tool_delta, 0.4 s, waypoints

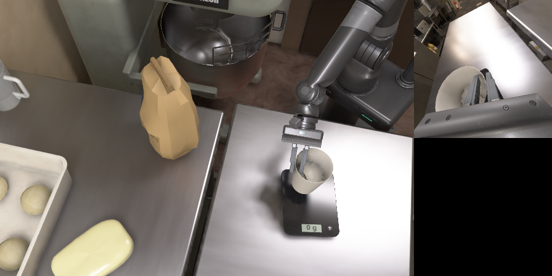R 247 1156 505, -16 52 -84, -96 12 26, 16. Camera 1297, -1 89 47, 100 1 0

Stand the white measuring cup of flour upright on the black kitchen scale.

R482481531501500500495
